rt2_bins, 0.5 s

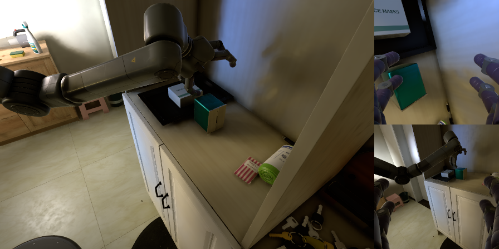R 533 -98 281, 2 100 -7, 99 -3 -14, 151, tips 22 -87 176, 22 87 176, -22 87 176, -22 -87 176. L 749 627 184, 35 65 -68, 69 31 65, 122, tips 22 70 176, 22 -71 176, -22 -71 176, -22 71 176. Camera 799 31 498, -16 72 -67, 98 21 0

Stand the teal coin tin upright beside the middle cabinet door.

0 128 128 128 128 128 128 0 128 128 128 128 128 128 128 128 128 128 128 128 140 104 119 103 172 150 50 128 128 128 128 128 128 128 128 128 128 128 128
